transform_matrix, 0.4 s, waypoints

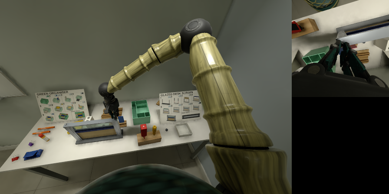R 598 147 259, 0 0 -100, 50 87 0, 10. Base. Camera 134 -12 824, 74 -10 -66, -14 -99 0
matrix: -0.867 0.499 0.001 0.598 0.499 0.867 0.004 0.147 0.001 0.004 -1.000 0.259; gripper: 0.010
base: 0.000 0.000 0.000

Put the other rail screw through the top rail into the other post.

matrix: -0.867 0.499 0.001 0.599 0.499 0.867 0.004 0.148 0.001 0.004 -1.000 0.252; gripper: 0.000
